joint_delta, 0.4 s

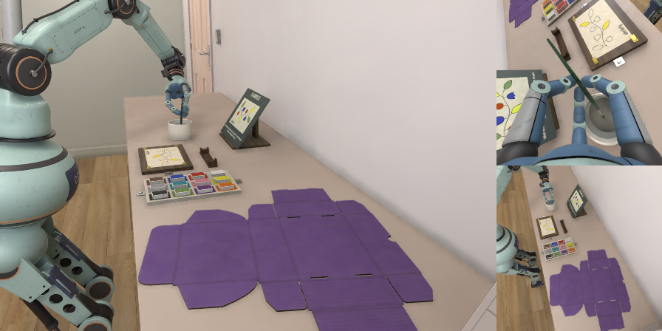R joints -45 51 75 -37 91 -58, 414 241 114, 0 -77 -64, -48 56 -67, 10, tips 0 -13 146, 10 6 145, -12 7 147. Torso joints 278. Base. Camera 237 -1127 418, 28 89 -35, 96 -30 0

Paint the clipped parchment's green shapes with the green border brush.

R500475511500511491490t500501499i496498498m502501499 B500500500
